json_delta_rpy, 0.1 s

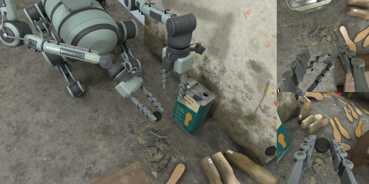R 660 46 286, 76 33 -56, 40 -92 1, 34. L 653 123 359, 8 -1 -100, 99 12 8, 62. Camera 992 -207 915, -55 31 -78, 50 87 -1

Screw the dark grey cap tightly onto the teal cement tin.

{"right": {"position": {"x": -4.0, "y": 5.5, "z": -0.4}, "rotation": {"roll": 0.1, "pitch": 0.2, "yaw": 0.3}, "grip": 0.00}, "left": {"position": {"x": 4.7, "y": -8.5, "z": -0.8}, "rotation": {"roll": 0.0, "pitch": 1.0, "yaw": 3.6}}}
